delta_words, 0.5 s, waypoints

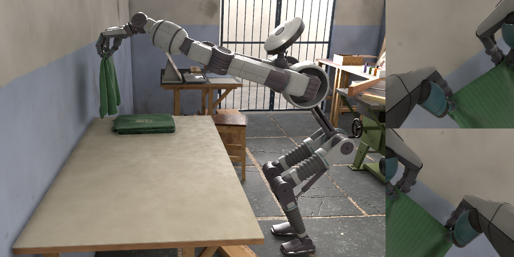R -476 226 2111, -41 91 -5, -89 -41 -20, 1, tips 17 41 154, 31 60 154, 5 66 155. L -454 230 1920, -40 92 -5, 92 40 3, 2, tips 25 -44 153, 30 -69 156, 6 -65 154. Base. Camera 658, 0 31 95, 100 -1 0

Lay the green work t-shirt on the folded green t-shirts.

R left 19 down 54 away 2 tipleft 1 close 1t509534487i498480490m502488494 L left 20 down 53 away 3 tipleft 1 close 2t500469488i499524490m501509495 B500500500
